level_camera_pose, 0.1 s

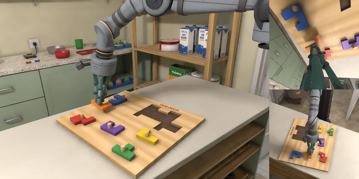R -163 359 788, -21 97 14, 86 25 -44, 13. Camera 433, -1 37 93, 100 4 0
R459590447479597514586525456013

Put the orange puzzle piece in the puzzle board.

R464585446481597512597521485000
